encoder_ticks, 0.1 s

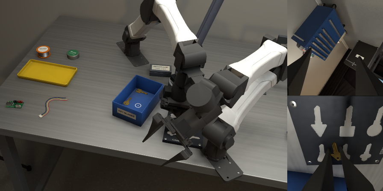R joints 85 44 63 77 100 111, 91 152 32, 16 -9 -98, 44 90 -1, 16. L joints -15 -57 150 31 76 21, 284 305 128, 83 -1 -55, -26 87 -41, 75. Camera 589 763 796, -37 -66 -66, -89 45 5
3010,2550,2762,2928,3181,3308,16,1873,1399,3755,2406,2917,2282,75

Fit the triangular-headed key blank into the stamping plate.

3010,2550,2752,2940,3181,3308,16,1873,1399,3755,2406,2917,2282,75
